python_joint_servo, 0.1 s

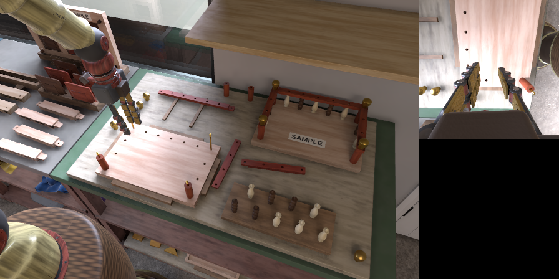R joints 8 3 37 104 -9 37 101, 486 -91 960, -3 -9 -100, -98 20 1, 38. Torso joints 248. Camera -94 -439 1623, 62 11 -77, 11 -99 -5
arm.servo_j([0.143, 0.054, 0.640, 1.818, -0.160, 0.645, 1.763])
arm.gripper.move(0.038)
torso.move(0.248)

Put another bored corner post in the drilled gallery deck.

arm.servo_j([0.174, 0.154, 0.622, 1.704, -0.236, 0.672, 1.753])
